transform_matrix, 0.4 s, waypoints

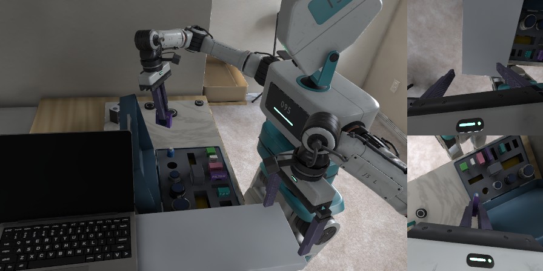R 441 -256 1084, -18 18 -97, 72 69 0, 14. L 350 320 1147, 0 0 -100, 0 -100 0, 128. Base. Camera 770 664 1749, -38 -70 -61, -91 40 10
right matrix: -0.667 0.724 -0.176 0.441 0.701 0.690 0.180 -0.256 0.252 -0.003 -0.968 1.084; gripper: 0.014
left matrix: 1.000 0.000 -0.001 0.350 0.000 -1.000 0.000 0.320 -0.001 0.000 -1.000 1.147; gripper: 0.128
base: 0.000 0.000 0.000

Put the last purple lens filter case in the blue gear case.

right matrix: -0.870 0.431 -0.239 0.361 0.416 0.903 0.110 -0.115 0.263 -0.004 -0.965 1.044; gripper: 0.000
left matrix: 1.000 0.000 0.000 0.350 0.000 -1.000 0.000 0.320 0.000 0.000 -1.000 1.147
